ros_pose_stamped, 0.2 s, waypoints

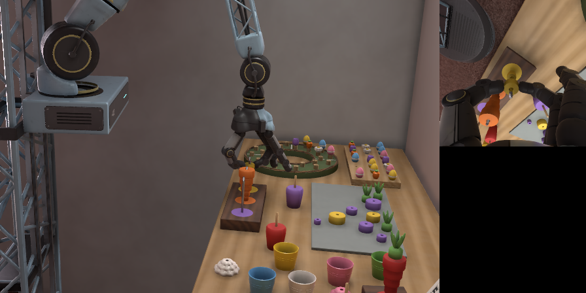R 534 88 94, -1 0 -100, 92 39 -1, 24, tips 0 -28 158, 30 95 176, 0 20 160, -30 108 171. Base. Camera 416 -1494 636, 2 96 -29, 100 -1 3
pose: {position: {x: 0.5335, y: 0.0879, z: 0.0944}, orientation: {x: -0.552, y: -0.834, z: 0.003, w: 0.004}}
gripper: {position: 0.0245}
thumb: {thumb_x: 0.0000, thumb_y: -0.0276, thumb_z: 0.1576}
index: {index_x: 0.0303, index_y: 0.0946, index_z: 0.1757}
middle: {middle_x: 0.0000, middle_y: 0.0201, middle_z: 0.1599}
ring: {ring_x: -0.0303, ring_y: 0.1077, ring_z: 0.1705}
base: {forward: 0.0000, left: 0.0000, turn_left: 0.000}

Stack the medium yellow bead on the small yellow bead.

pose: {position: {x: 0.5336, y: 0.0873, z: 0.0705}, orientation: {x: -0.552, y: -0.834, z: 0.001, w: 0.003}}
gripper: {position: 0.0096}
thumb: {thumb_x: 0.0000, thumb_y: -0.0225, thumb_z: 0.1557}
index: {index_x: 0.0303, index_y: 0.0947, index_z: 0.1757}
middle: {middle_x: 0.0000, middle_y: 0.0121, middle_z: 0.1566}
ring: {ring_x: -0.0303, ring_y: 0.1082, ring_z: 0.1698}
